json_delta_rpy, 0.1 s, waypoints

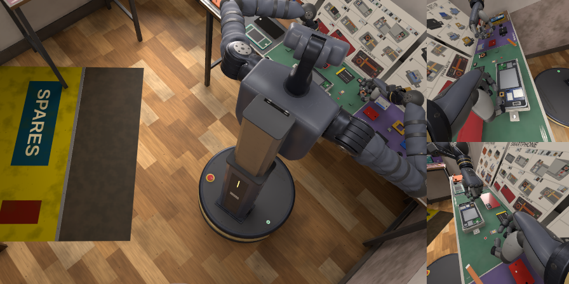R 422 -171 891, -33 49 -81, 83 57 0, 4, tips 17 33 105, 18 62 106, 6 43 73, -10 40 65, -21 39 59. L 449 77 859, -26 0 -96, -12 99 3, 6, tips 18 -32 106, 18 -63 108, 7 -43 74, -10 -41 65, -22 -39 60. Base. Camera -596 -141 2164, 33 22 -92, 62 -79 4

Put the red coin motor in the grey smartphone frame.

{"right": {"position": {"x": -8.9, "y": 38.8, "z": -40.4}, "rotation": {"roll": -14.3, "pitch": -9.8, "yaw": 14.6}, "grip": 0.08, "thumb": {"thumb_x": 0.0, "thumb_y": -2.2, "thumb_z": 1.5}, "index": {"index_x": 0.1, "index_y": 1.1, "index_z": 0.6}, "middle": {"middle_x": 0.3, "middle_y": 0.1, "middle_z": 0.8}, "ring": {"ring_x": -0.1, "ring_y": -0.2, "ring_z": 0.6}, "little": {"little_x": -0.5, "little_y": 0.7, "little_z": -0.5}}, "left": {"position": {"x": 1.2, "y": 20.8, "z": 25.6}, "rotation": {"roll": -1.9, "pitch": 9.0, "yaw": 20.6}, "grip": 0.07, "thumb": {"thumb_x": -0.1, "thumb_y": -0.1, "thumb_z": 0.0}, "index": {"index_x": -0.1, "index_y": 0.1, "index_z": -0.1}, "middle": {"middle_x": 0.0, "middle_y": -0.1, "middle_z": 0.2}, "ring": {"ring_x": 0.0, "ring_y": 0.5, "ring_z": 0.3}, "little": {"little_x": 0.7, "little_y": -0.1, "little_z": -0.9}}}
